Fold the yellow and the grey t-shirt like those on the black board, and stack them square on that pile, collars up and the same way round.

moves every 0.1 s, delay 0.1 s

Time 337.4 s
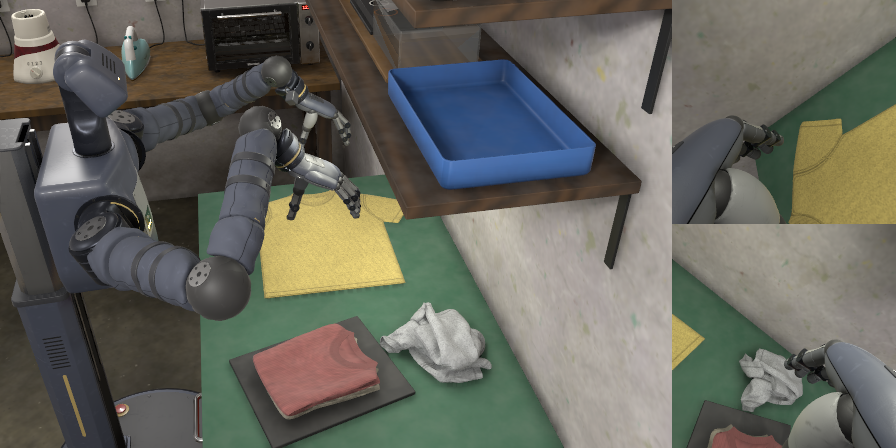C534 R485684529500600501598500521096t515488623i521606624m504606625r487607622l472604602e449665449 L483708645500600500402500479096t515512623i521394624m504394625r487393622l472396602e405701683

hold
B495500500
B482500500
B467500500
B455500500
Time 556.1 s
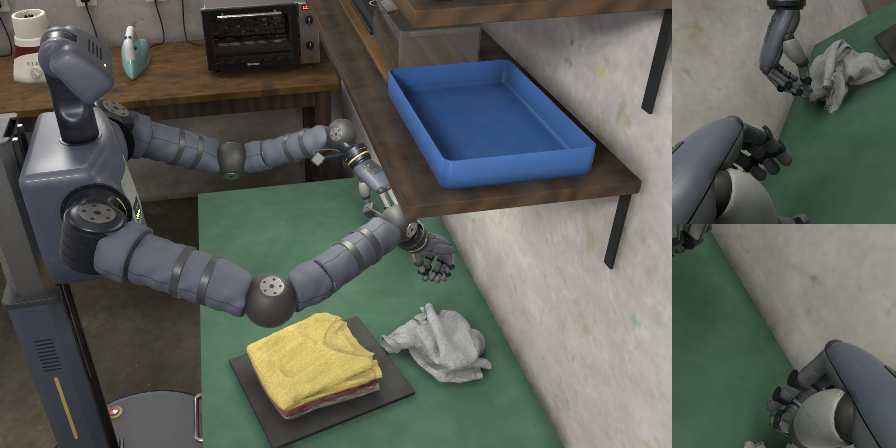C534 R540740552503600502576496565000t514543624i522551626m503550626r487551621l472553609e462698481 L517733599518597481435526571047t515485624i521422625m504423625r487422622l473420609e423720645

R497485509501502498500t501504499i499498500m500499500 L492492513
R496487508501503498500m501499500 L493493512
R497490507t501503499 L494495508
R498493505501501499500t501502499 L496497505
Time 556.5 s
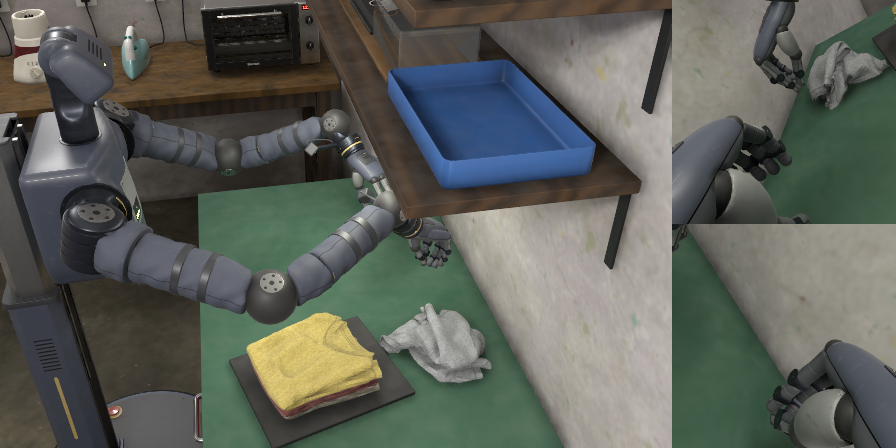C534 R539733556506600504579493561000t514544624i522552626m503550626r487551621l472553610e463696481 L513730604518597481435526571047t515485624i521422625m504423625r487422622l473420609e420720650

Re501496499 L498498502
hold
Rt500503499
Rm500499499
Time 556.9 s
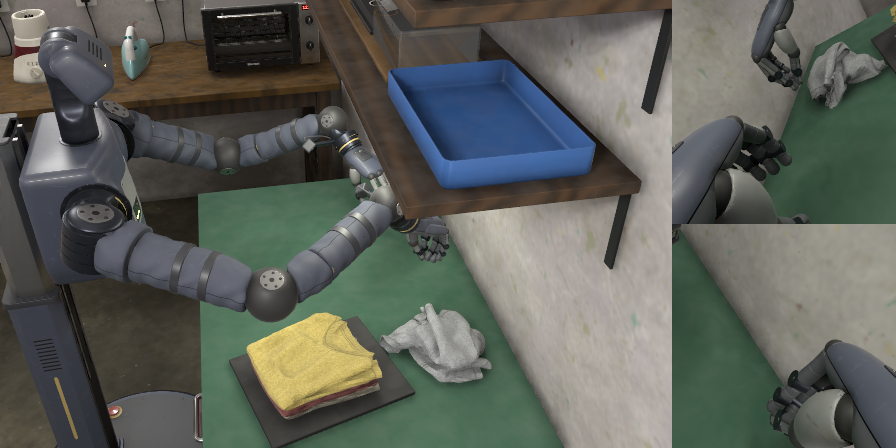C534 R538731557507600505579491561000t514543624i522552626m504550626r487551621l472553610e463695481 L512729606518597481435526571047t515485624i521422625m504423625r487422622l473420609e420720651

R500500500
Rt501504499
L500500500
R500500498t501501499i500500499m500501500r500502501l500502500
R501501495500501500500t500491500i501509501m500510501r500509501l499506500
R502503490500502501500t500479501i501518501m500515501r500520501l499518500
R502504486499503501500t500477501i500518501m500517500r500517500l500516500
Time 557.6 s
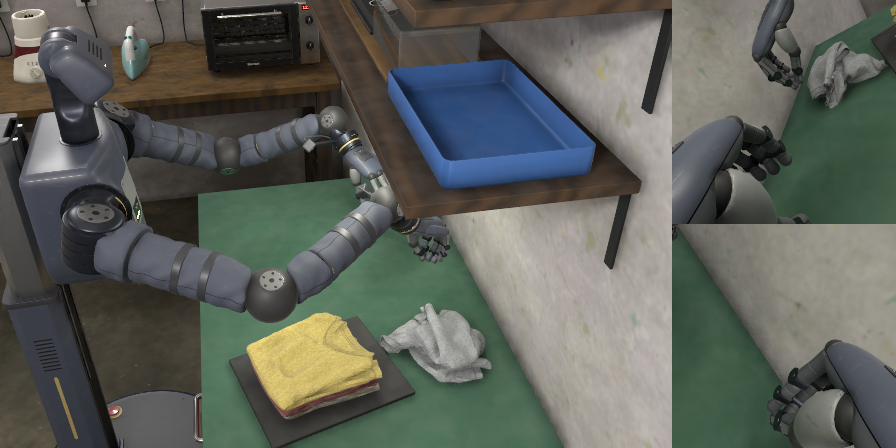C534 R539732556507600505579491560000t514542623i522553626m504553625r487554622l472555609e463695480 L512729606517597481435526571047t515485624i521422625m504423625r487422622l473420609e420720651

R502505485499503501500i499515499r501510499l501513500
R502507486499502501500t501493500m500509500r500507499l501509499
R503507487499502501500i499503499
R502508489499503502500t501500500
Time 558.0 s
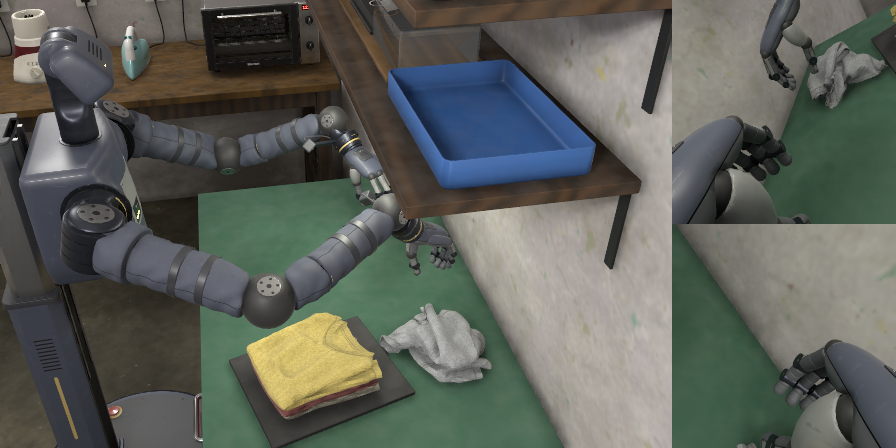C534 R540734550505600504582494557037t514520624i522573626m504570626r488571621l472573610e462696477 L512729606518597481435526571047t515485624i521422625m504423625r487422622l473420609e420720651

R501509491r500501500
R501509492499502501500
R501509493499502501500
R501510495499502501500
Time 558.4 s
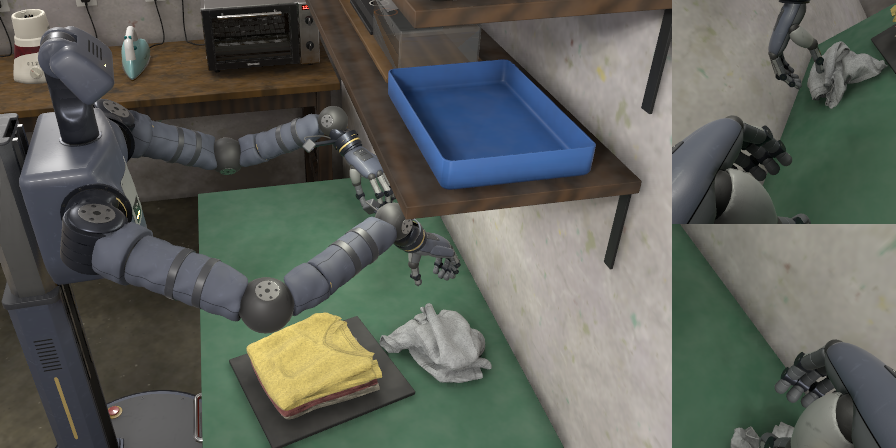C534 R540738546503600502584496554039t515520624i521574626m504573626r487574621l472576609e461697476 L512729606518597481435526571047t515485624i521422625m504423625r487422622l473420609e420720651

R501512497
R500513498499501501500
R500514498499502502500
R500514498
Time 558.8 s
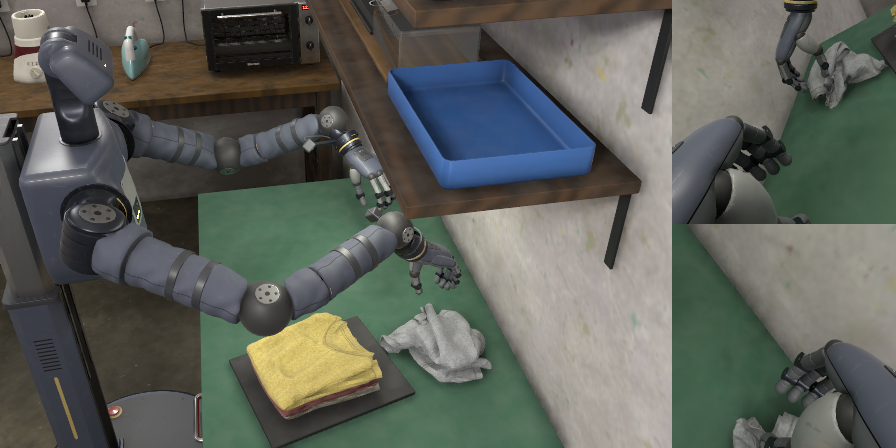C534 R541743544502600501585498552039t515520624i521574626m504573626r487574621l472577609e461699476 L512729606518597481435526571047t515485624i521422625m504423625r487422622l473420609e420720651

R500515498500501501500
R500515499
R500515499
R500514499
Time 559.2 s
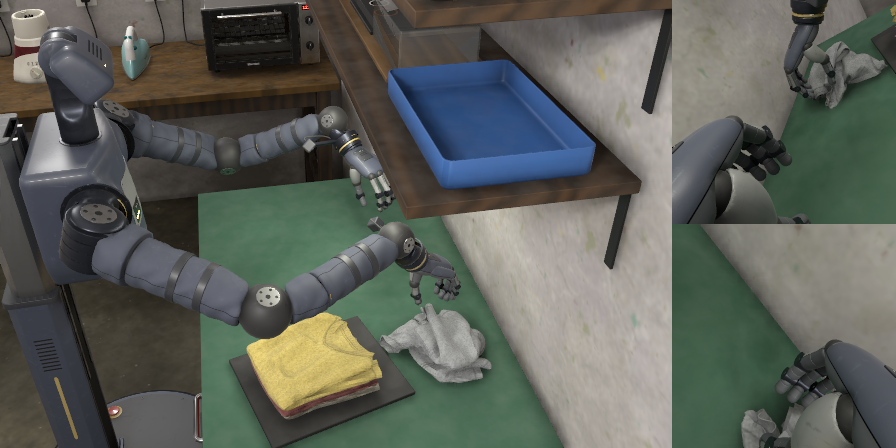C534 R541750543500600501586500551039t515520624i521574626m504573626r487574621l472577609e460701477 L512729606518597481435526571047t515485624i521422625m504423625r487422622l473420609e420720651

R500513499
R500514499e500502501
R500514499
R500511499
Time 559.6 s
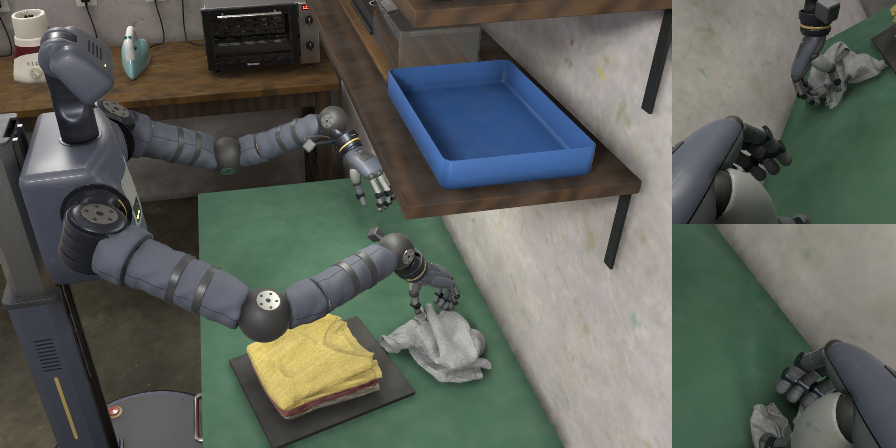C534 R541756543500600500586500551039t515520624i521574626m504573626r487574621l472577609e460703478 L512729606518597481435526571047t515485624i521422625m504423625r487422622l473420609e420720651

R499509500
R500506500
R500504500
hold
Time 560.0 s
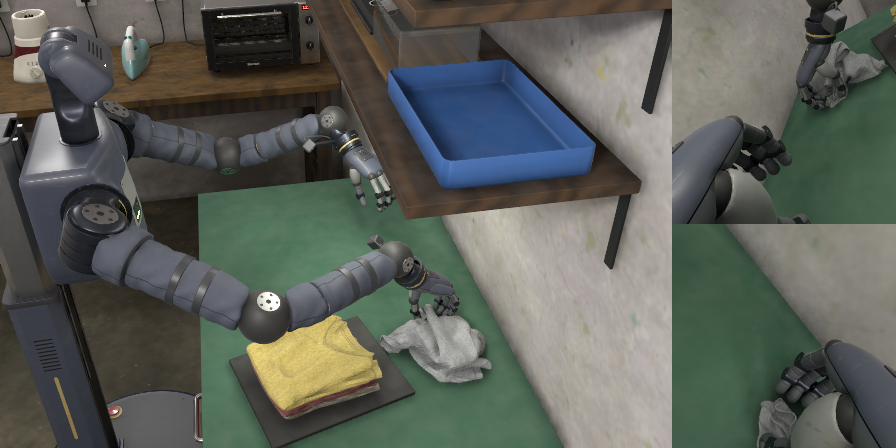C534 R541760543500600500586500551039t515520624i521574626m504573626r487574621l472577609e459705478 L512729606518597481435526571047t515485624i521422625m504423625r487422622l473420609e420720651

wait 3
R500501500
Rt500501500
hold
hold
Rt500505500i500494500m500494500r500495500l500494500
hold
R500501500t500505500i500494500m500494499l500494500
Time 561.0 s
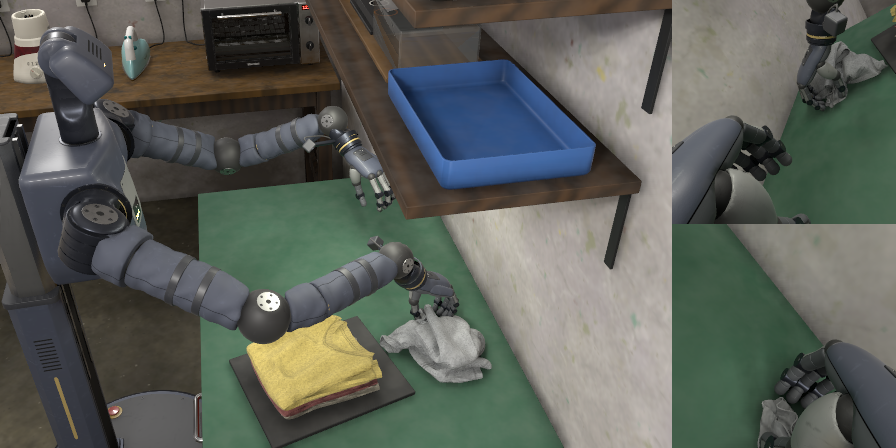C534 R541761543500600500586500551034t515521624i521571626m504570626r487572621l472573609e459705478 L512729606518597481435526571047t515485624i521422625m504423625r487422622l473420609e420720651

Rt500505500i500494500m500494500r500495500l500494500
Rt500505500i500494500m500494500
Rt500505500i500494500m500495500r500496500l501495500
Rt500506500i500494500m500494500r500495500l501495500
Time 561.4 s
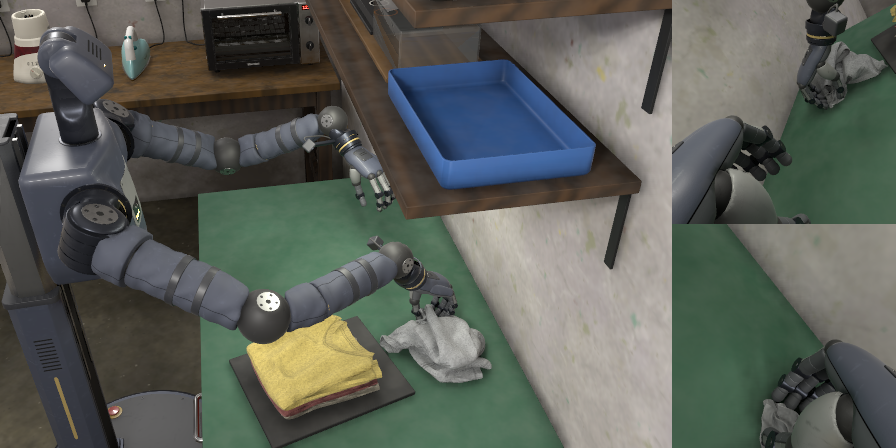C534 R541761543500600500586500551023t515525625i521563626m504563626r488566621l472567609e459705478 L512729606518597481435526571047t515485624i521422625m504423625r487422622l473420609e420720651

Rt500506500i500494500m500494500
Rt501507500i500494500m500494500r500495500l500496500
Rt501507499i500493499m500494499r500495500l500496500
Rt501508499i500493499m500494499r500495500l500496500
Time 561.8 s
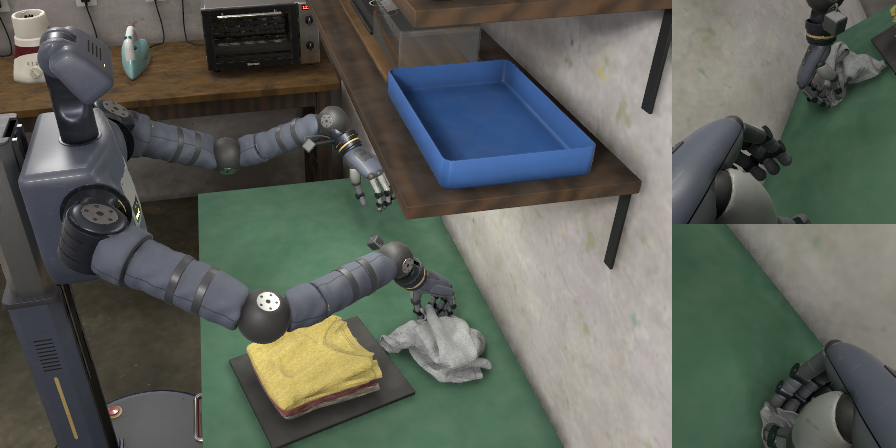C534 R541760543500600500586500551011t514530625i521556626m504556626r487561621l473561609e459705478 L512729606518597481435526571047t515485624i521422625m504423625r487422622l473420609e420720651

Rt500507499i500494499m500494499r500495500l500496500
Rt500506500i500495500m500495500r500495500l500496500
Rt500506500i500496499m500495500r500495500l500496500
Rt501509498m500498499r500491500l500492500
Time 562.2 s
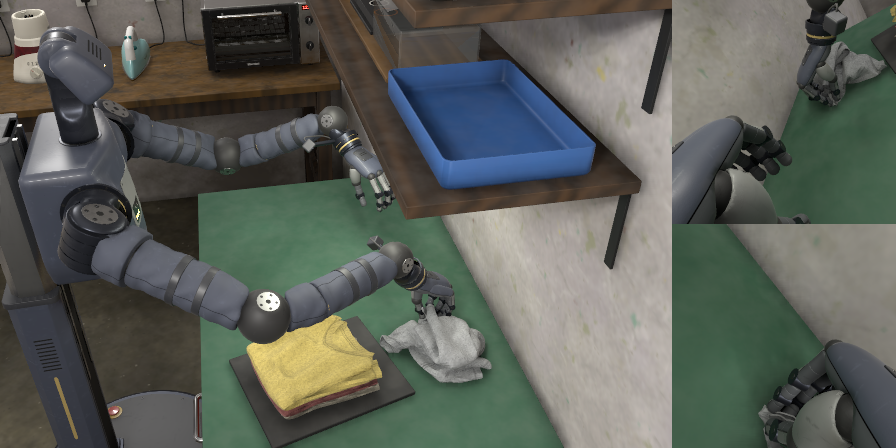C534 R541760543500600500586500551002t515534625i521550625m504550626r487555622l472556609e459705478 L512729606518597481435526571047t515485624i521422625m504423625r487422622l473420609e420720651

R500502500t502522492i499490496m501495497r500493500
Rt504532486i498484493m501491496
Rt504534484i497482492m501490495
hold
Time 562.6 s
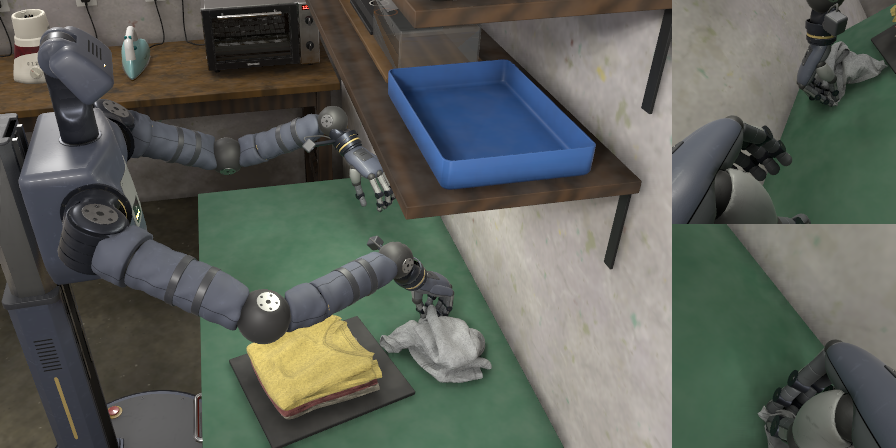C534 R541761543500600500586500551000t515537625i521550625m504549626r487547622l472549609e459705478 L512729606518597481435526571047t515485624i521422625m504423625r487422622l473420609e420720651

hold
Ri497482491m501490495
hold
hold
hold
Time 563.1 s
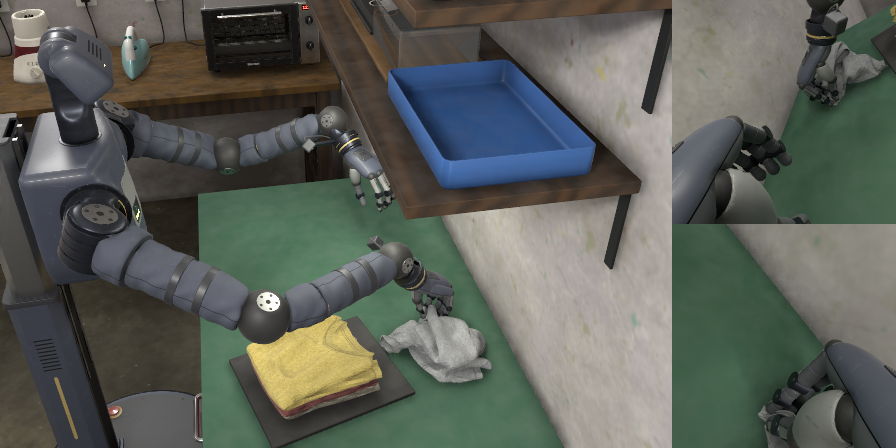C534 R541761543500600500586500551000t515537625i522549625m506549626r487547622l472549609e459705478 L512729606518597481435526571047t515485624i521422625m504423625r487422622l473420609e420720651

hold
R500500500
R500497500
R500494501
R500491501
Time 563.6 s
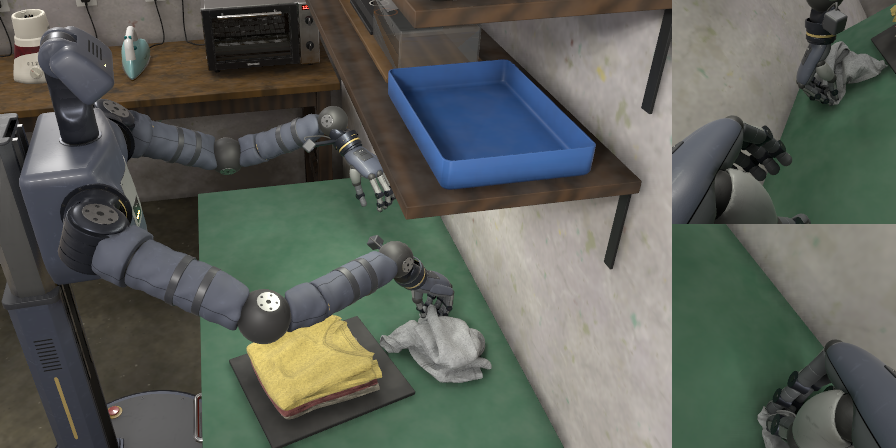C534 R541760543500600500586500551000t515537625i521549625m506549626r487547622l472549609e459705478 L512729606517597481435526571047t515485624i521422625m504423625r487422622l473420609e420720651

R500490501
R500490501
R500490501
R500490501
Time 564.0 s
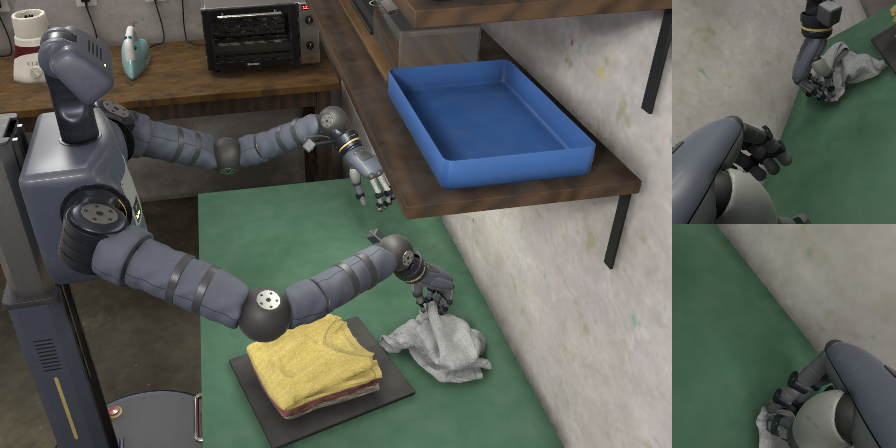C534 R541756543500600500586500551000t515537625i521549625m507549626r487547622l472549609e460704478 L512729606518597481435526571047t515485624i521422625m504423625r487422622l473420609e420720651

R499492501
R499493501
R500495500
R500496500
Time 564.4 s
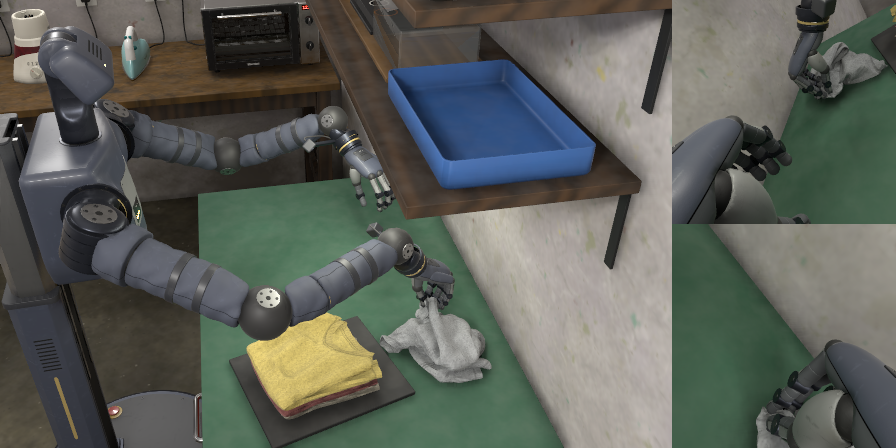C534 R541752544500600500586500551000t515537625i521549625m507549626r487547622l472549609e460702478 L512729606518597481435526571047t515485624i521422625m504423625r487422622l473420609e420720651

hold
hold
hold
R500493503500500499500 L497499506500499500500
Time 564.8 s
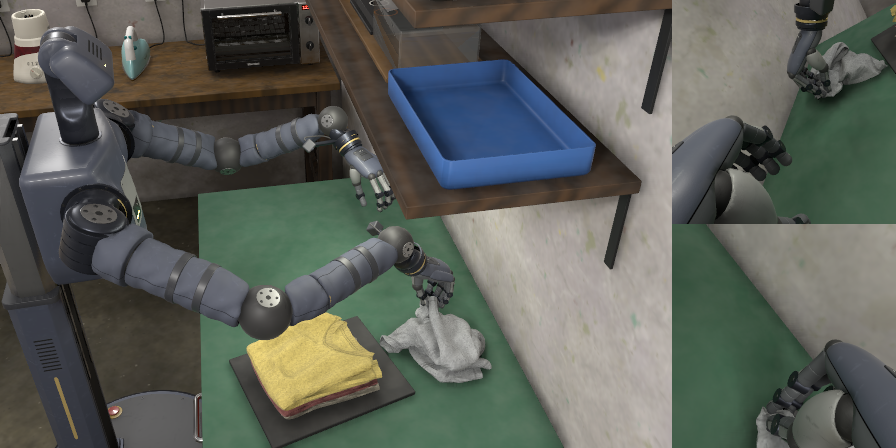C534 R541752544500600500586500551000t515537625i521549625m507549626r487547622l472549609e460702477 L512729606518597481435526571047t515485624i521422625m504423625r487422622l473420609e420720651

R499485507501499497500 L494498514
R498477512502498496500 L490497522500498500500
R497473515503497495500 L487496527500496500500
R496472517504497495500 L486496529500496500500
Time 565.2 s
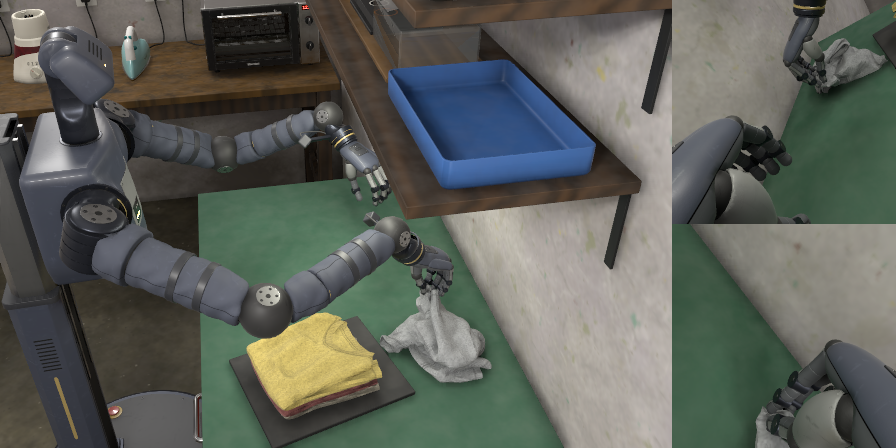C534 R540744547505600503585495553000t515537625i521549625m507549626r487547622l472549609e461700477 L509728613518597482433526569047t515485624i521422625m504423625r487422622l473420609e417720654

R496474518503497495500 L485496528500496500500
R495478520503496495500 L485496528500496500500
R494481522503496496500e503493504 L485496527500496500500
R494483523503497496500 L484496527500496501500
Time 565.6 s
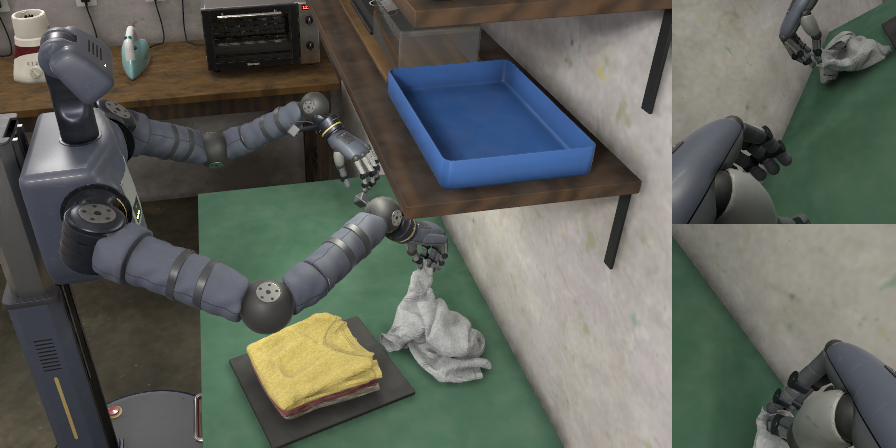C534 R538734556512599508581486557000t515537625i521549625m507549626r487547622l472549609e461698477 L503726625520597483428526565047t515485624i521422625m504423625r487422622l473420609e409721662

R494484525503496496500 L484496527500496501500
R493486526503496497500 L483496526501497501500
R492487528502496497500 L483495525501497501500
R491488529502496497500 L483496525501496502500
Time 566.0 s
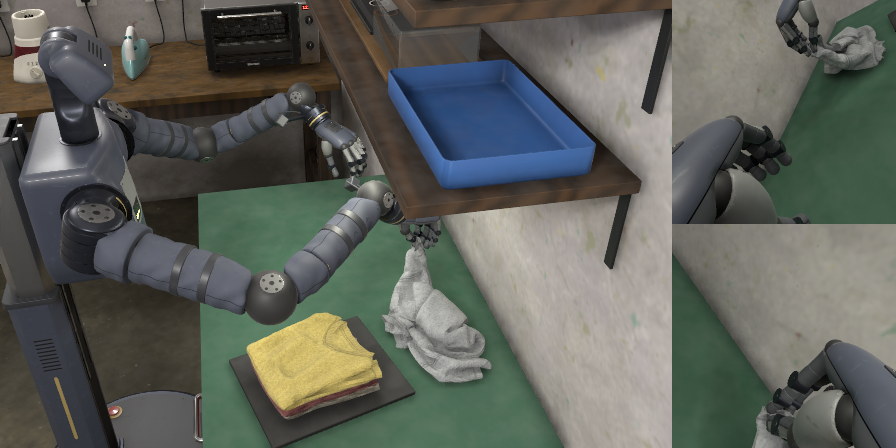C534 R536727567516598513577479560000t515537625i521549625m507549626r487547622l472549609e463696481 L495725637519597485425525561047t515485624i521422625m504423625r487422622l473420609e401721669

R490488530503496497500 L482496525501496502500
R490488530503496497500 L482496524501496501500
R491488531502496497500 L482495523501496501500
R491488530502496497500e504495517 L482496522501496501500
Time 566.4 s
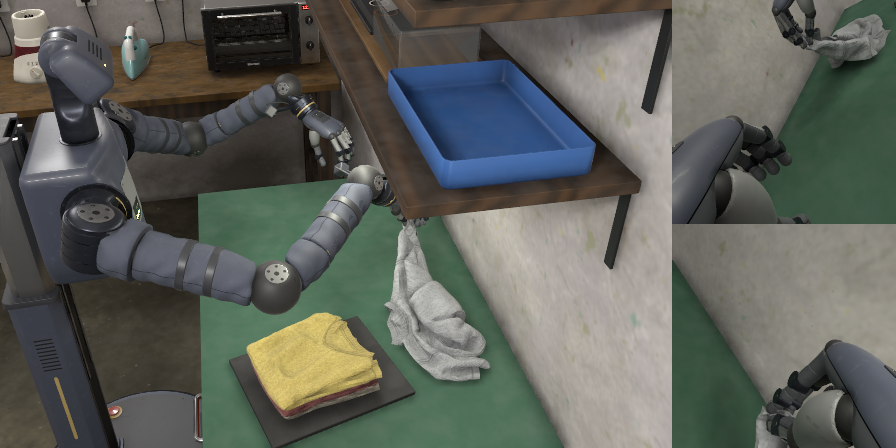C534 R531722581520596518572473564000t515537625i521549625m507549626r487547622l472549609e464696487 L487723648519597487420523556047t515485624i521422625m504423625r487422622l473420609e393719675

R490489529503496497500e503495514 L483497522501496501500
R489490530503496497500 L483497521500496502500
R489490531503496497500 L482497520500496502500
R488489533503495497500 L481497521501495501500
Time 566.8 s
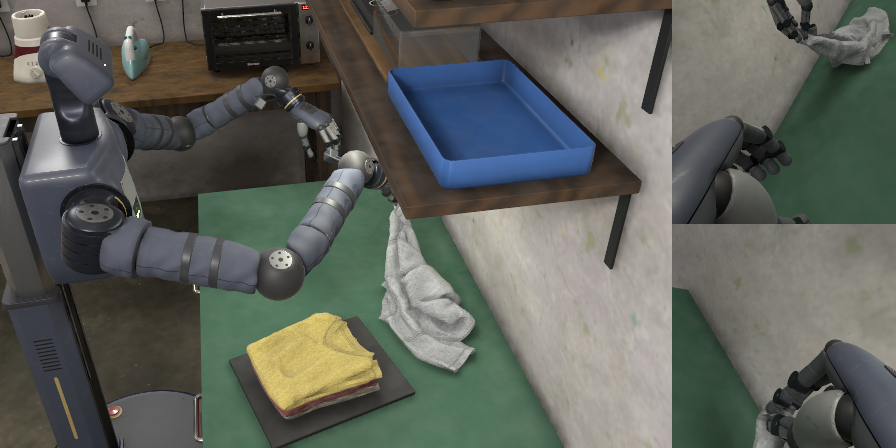C534 R527717594523595523567468567000t515537625i521549625m507549626r487547622l472549609e465695495 L479721657517598489417521551047t515485624i521422625m504423625r487422622l473420609e384717680

R486490534503495497500 L481497521501495501500
R483491535503496497500 L481496520501495501500
R483491533503496497500 L481497518500496501500
R483491530503496498500 L482498517500496501500
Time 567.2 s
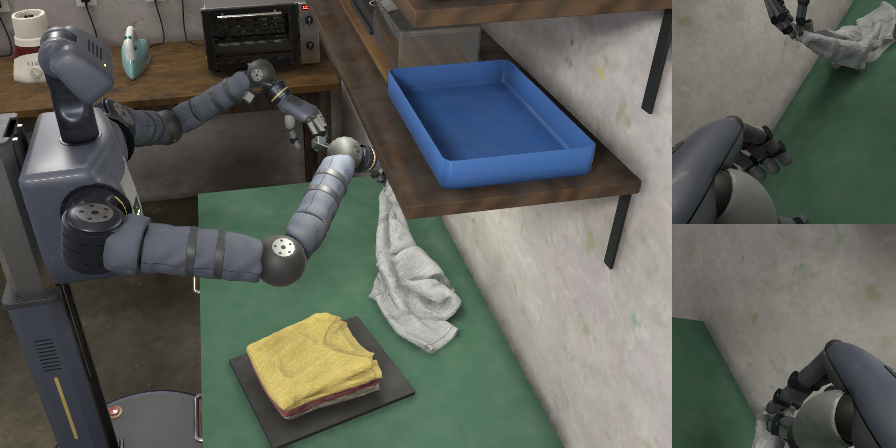C534 R520713610525593529560462570000t515537625i521549625m507549626r487547622l472549609e466695504 L471720666517598492413519545047t515485624i521422625m504423625r487422622l473420609e374715684

R484490525503496498500 L483498516501495501500
R484489518502497498500 L484498514501495501500
R484488511501498499500e501493505 L485499511500496501500
R484486504 L487499508500497501500
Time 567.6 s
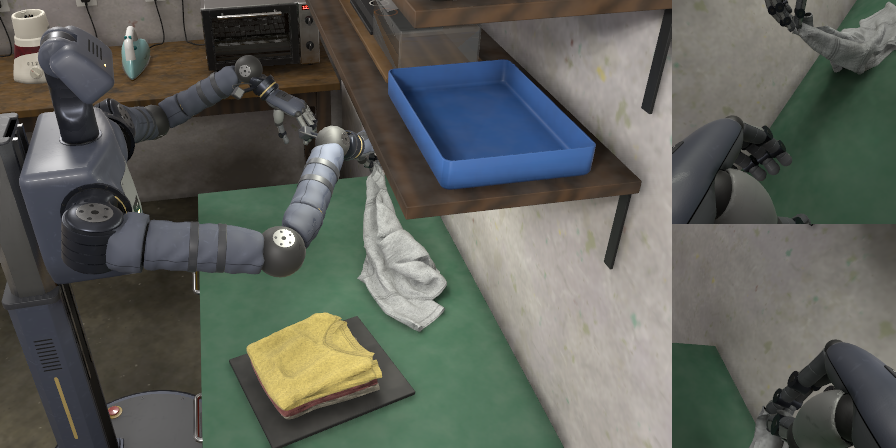C534 R513708620526591533556458572000t515537625i521549625m507549626r487547622l472549609e465694511 L463719673516598493410518539047t515485624i521422625m504423625r487422622l473420609e365712686

R484485499501500500500 L488499506500497500500
R481483496501501500500 L489500505500497500500
R477482495500502500500 L489500505500497500500
R475480494499503500500 L489500505500497500500
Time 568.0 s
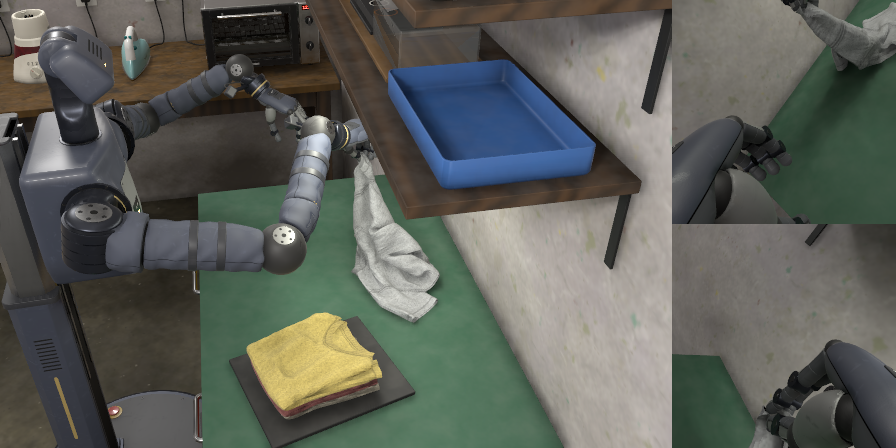C534 R505701619526590534556457571000t515537625i521549625m507549626r487547622l472549609e466692510 L458719676517598494408518535047t515485624i521422625m504423625r487422622l473420609e358710687

R474479494499503500500 L490500504500497500500e489497501
R474480495500503500500 L493500502500497501500
R476482495500503500500 L494500501
R482486496500503500500 L496499500500499500500
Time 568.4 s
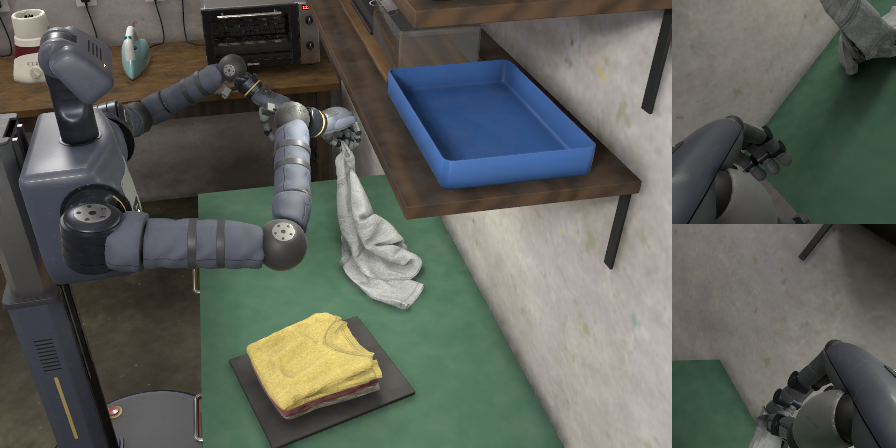C534 R494693617528590532559457568000t515537625i521549625m507549626r487547622l472549609e466689509 L454719677516599494406517531047t515485624i521422625m504423625r487422622l473420609e353710687

R488491498e501490500 L497500499
R493495499500501501500e501492499
Re500498501
hold
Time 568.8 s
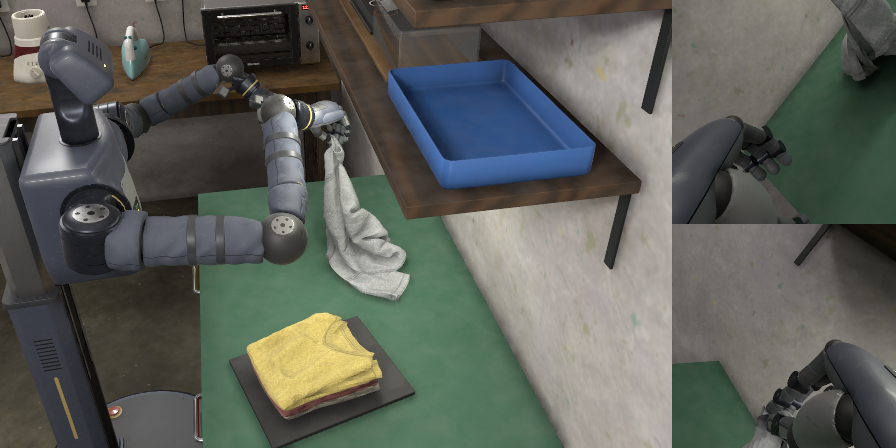C534 R489689616528591532561458567000t515537625i521549625m507549626r487547622l472549609e467685509 L453719677517598494406518530047t515485624i521422625m504423625r487422622l473420609e352710687

hold
hold
hold
B499500500
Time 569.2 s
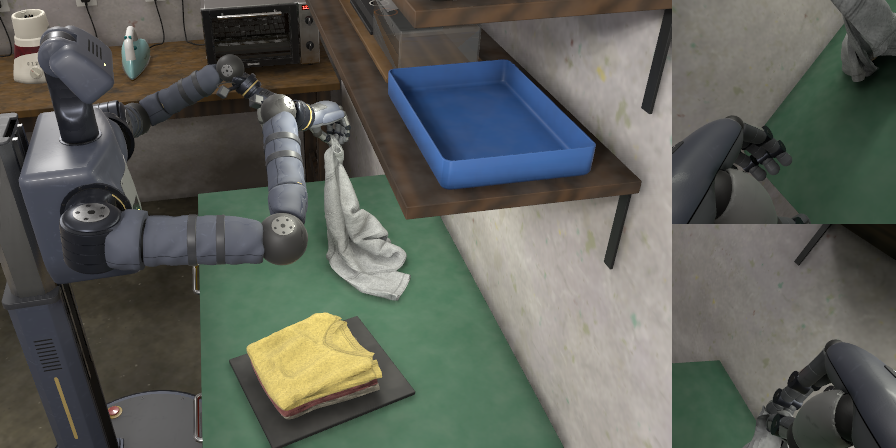C534 R489689616528591531561458567000t515537625i521549625m507549626r487547622l472549609e467686509 L453719677516598494406517530047t515485624i521422625m504423625r487422622l473420609e352710687

B490500500
B475500500
R496497499500500499500 B461500500
B453500500
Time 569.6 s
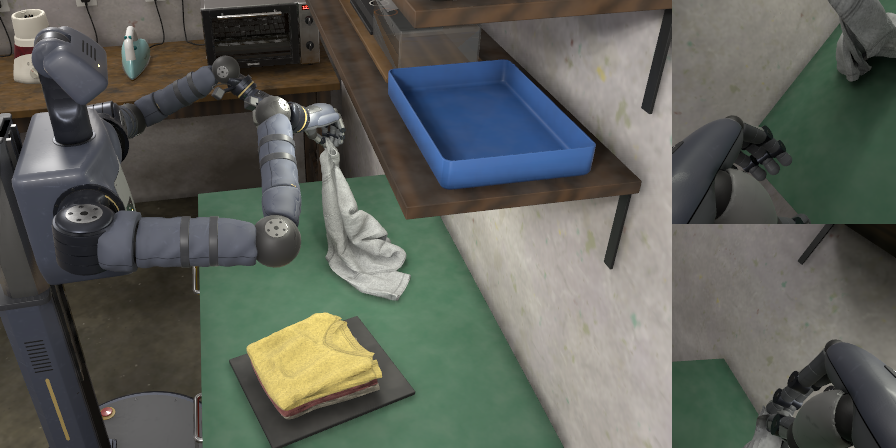C534 R484690615527591531562458567000t515537625i521549625m507549626r487547622l472549609e462686508 L448720676516599494406517530047t515485624i521422625m504423625r487422622l473420609e347710685

B453500500
B461500500
B476500500
hold
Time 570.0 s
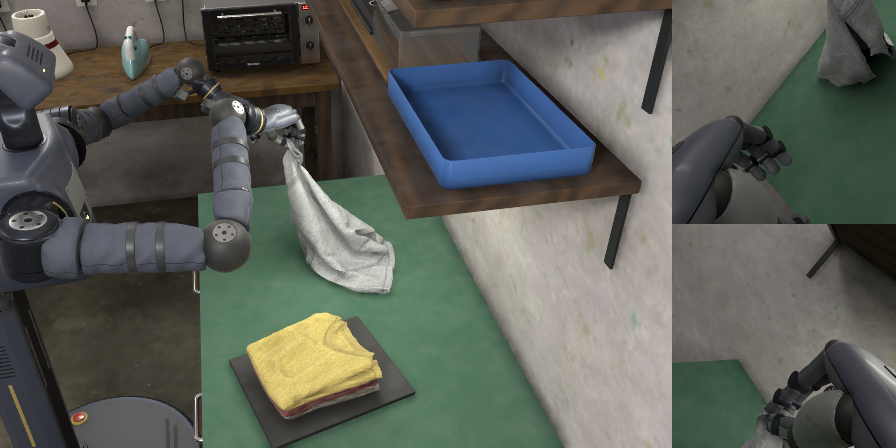C534 R463688610529590532561457567000t515537625i521549625m507549626r487547622l472549609e443686504 L427718671517598495406518530047t515485624i521422625m504423625r487422622l473420609e328710681

L504502501
hold
hold
hold
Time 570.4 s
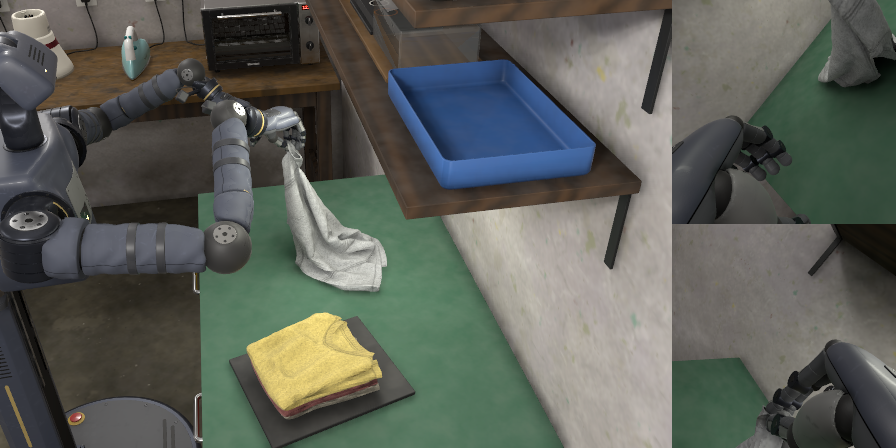C534 R464690610528591531561458567000t515537625i521549625m507549626r487547622l472549609e441686503 L428719671516599494406517530047t515485624i521422625m504423625r487422622l473420609e326710681

hold
hold
hold
hold
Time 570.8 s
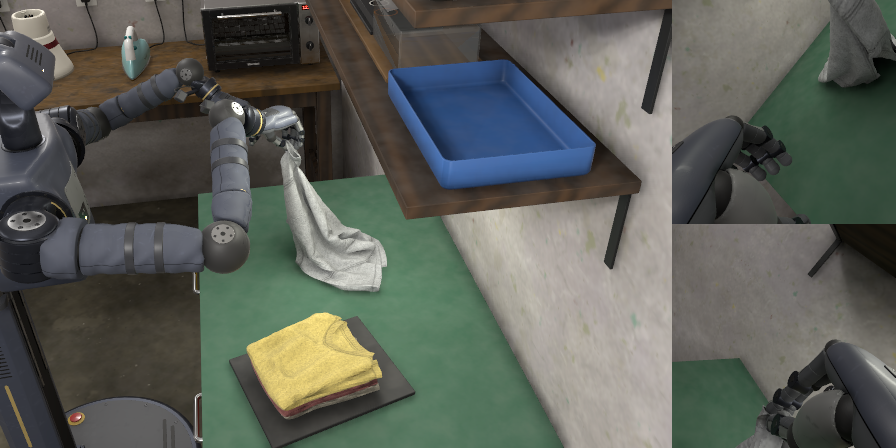C534 R464689610528591531561458567000t515537625i521549625m507549626r487547622l472549609e441686503 L427719671516598494406517530047t515485624i521422625m504423625r487422622l473420609e326710681

hold
hold
R500495500e500495500 L500495500e500495500
R500487500e500487500 L500487500e500488500
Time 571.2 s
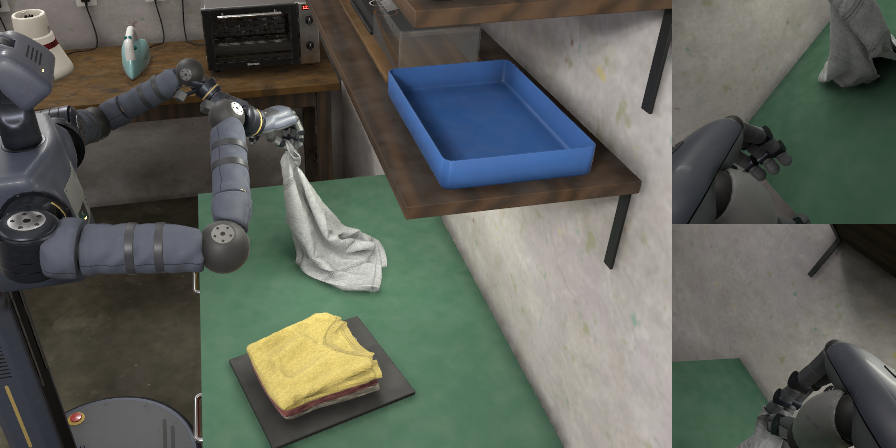C534 R464689610528591531561458567000t515537625i521549625m507549626r487547622l472549609e441686503 L427719671516598494406517530047t515485624i521422625m504423625r487422622l473420609e326710681

R500480500e500481500 L500480500e500481500
R499475499e500477501 L499475499e501477501
R499474499e500477501 L500474499e501476501
R500476500e500478500 L500476500e500477501
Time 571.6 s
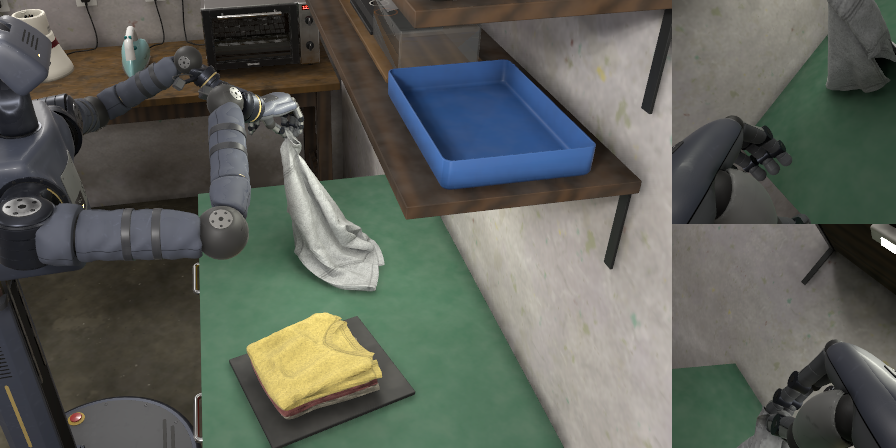C534 R464680610529591531561458567000t515537625i521549625m507549626r487547622l472549609e441678503 L427709671516598494406517530047t515485624i521422625m504423625r487422622l473420609e327702681

R500479500e500479500 L500480500e500480500
R500480500e500480500 L500481500e500481500
R500481500e500481500 L500481500e500481500
R500481499e500481500 L500481500e500481500
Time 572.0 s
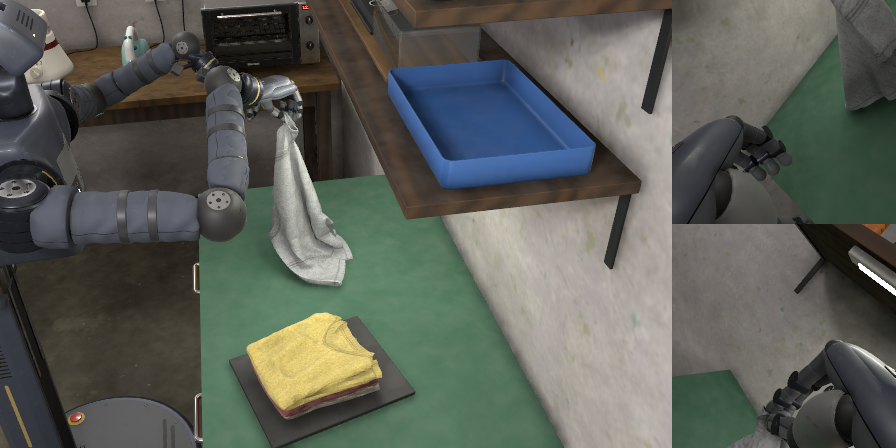C534 R464670610528591531561458567000t515537625i521549625m507549626r487547622l472549609e441668504 L427700671516598494406517530047t515485624i521422625m504423625r487422622l473420609e327693681

R500483499e500482499 L500483499e499483499
R500488500e500485499 L500488499e498486498
hold
hold
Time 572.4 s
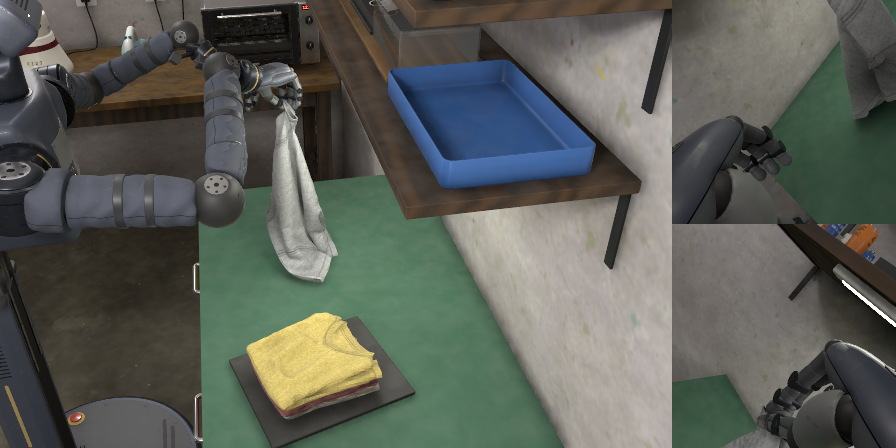C534 R464664610529591531561457567000t515537625i521549625m507549626r487547622l472549609e441661503 L427694671517598494406517530047t515485624i521422625m504423625r487422622l473420609e326685681

hold
hold
hold
R497495497500502500500 L501501499500502499500
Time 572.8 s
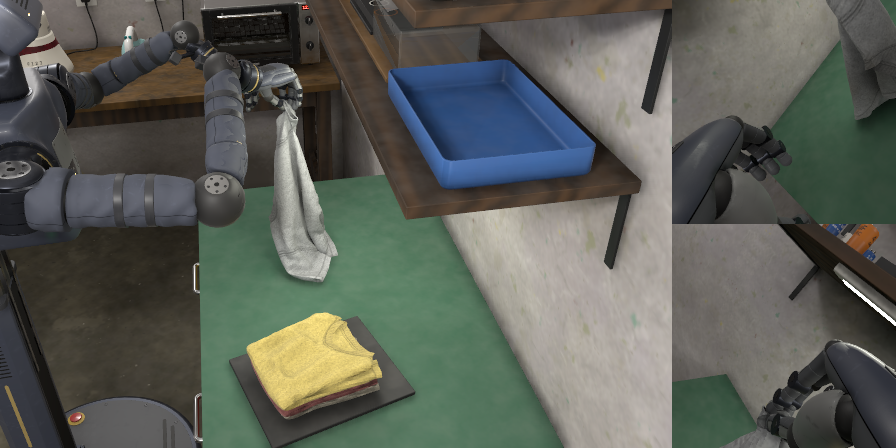C534 R464664610528591531561458567000t515537625i521549625m507549626r487547622l472549609e441661503 L427694671516598494406517530047t515485624i521422625m504423625r487422622l473420609e326685681

R494490495499503501500 L504504499499504498500
R491485493498505502500 L506506498499507497500
R490482491498507502500 L507507498498509496500
R489480491498507502500 L508508498498509495500
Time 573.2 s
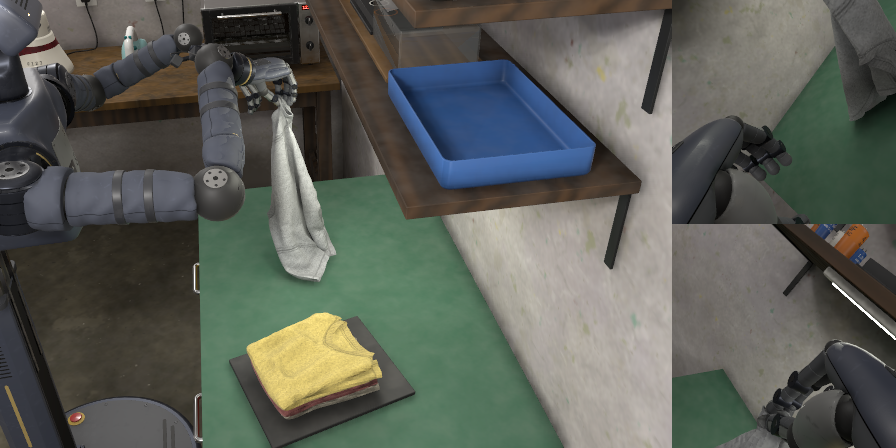C534 R461660608529592528566460564000t515537625i521549625m507549626r487547622l472549609e441658504 L429696671519598492410521537047t515485624i521422625m504423625r487422622l473420609e328687680

R489480491498507502500 L508508497498509495500
R490480491498507502500 L506507496498510496500
R492479491498507502500 L505506497498510496500
R493479491498507502500 L505505497498509496500
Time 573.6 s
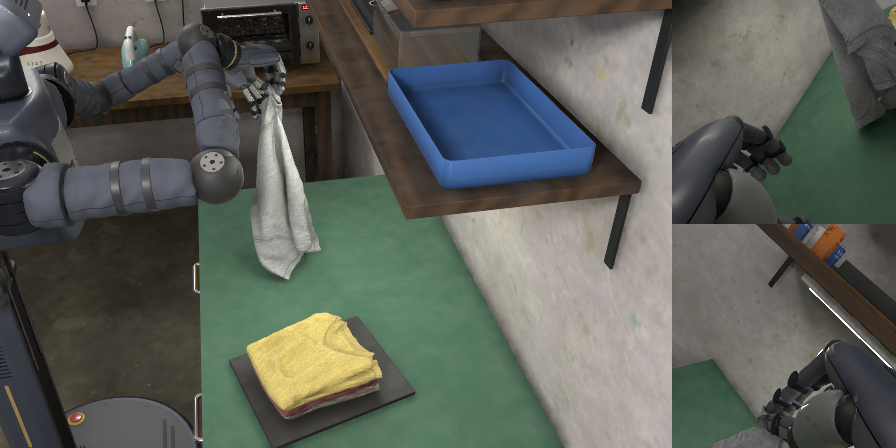C534 R457651603529593523574463557000t515537625i521549625m507549626r487547622l472549609e441651506 L433700669524596485418528549047t515485624i521422625m504423625r487422622l473420609e331691678

R493480491499507501500e498480504 L503505496497509496500
R494479492499507501500e497474501 L502504496497509496500
R494479492499507501500e496470498 L501504496497509496500
R495478492499507501500e494467498 L500503496497510496500
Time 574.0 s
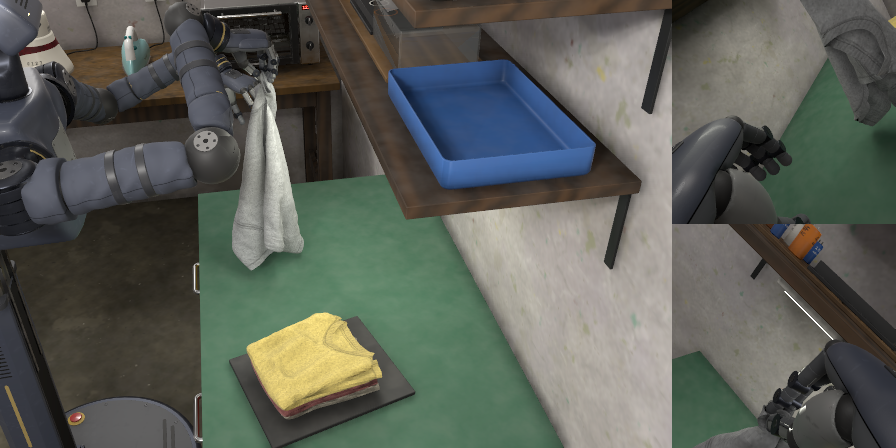C534 R454642599529594518580466549000t515537625i521549625m507549626r487547622l472549609e440642508 L434702667528593478427535559047t515485624i521422625m504423625r487422622l473420609e335695676

R496478492499507501500e493467497 L500503496497510497500
R496478492499507501500e491467497 L501503496497509497500
R496478492499507501500e490468497 L501502497496509497500
R496477492500507501500e488469497 L501503496496509497500
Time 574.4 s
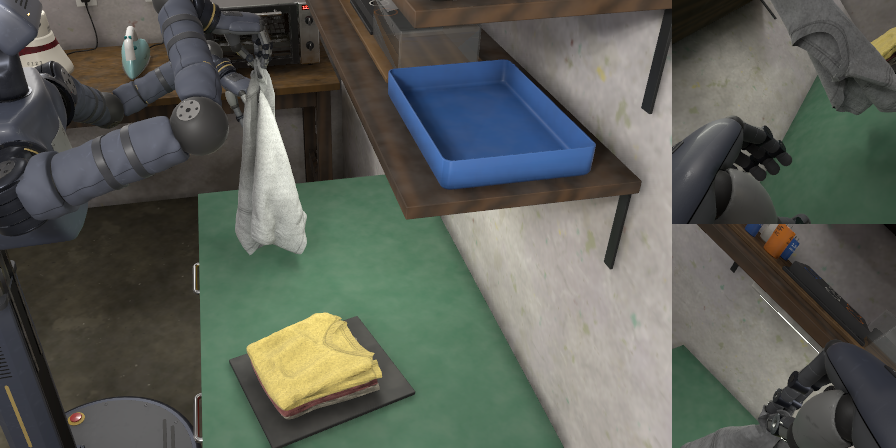C534 R452633596529595513585468541000t515537625i521549625m507549626r487547622l472549609e437627507 L435703665529591469439542567047t515485624i521422625m504423625r487422622l473420609e339697675

R497477493500507501500e487470497 L501502496497509497500
R498479493500507501500e487472498 L501501496497508498500
R499482494500505501500e488475497 L501500497497507498500
R500487496500504500500e490481498 L500501498498506499500
